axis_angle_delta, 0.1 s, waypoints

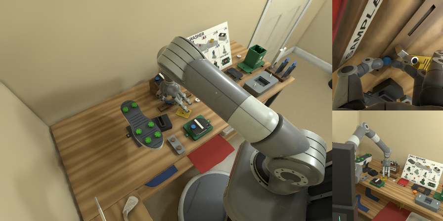R 577 -291 28, 0 0 -100, -99 -13 0, 18, tips 0 -23 158, 30 120 161, 0 18 160, -30 122 160. Base. Camera 271 315 875, 28 -52 -81, -88 -48 0

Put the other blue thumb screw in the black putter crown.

position: 0.0 0.0 2.0; gripper: 0.3; thumb: 0.0 0.4 -0.2; index: 0.0 -0.5 0.4; middle: 0.0 -0.4 -0.2; ring: 0.0 -0.5 0.4
base: 0.0 0.0 -0.1
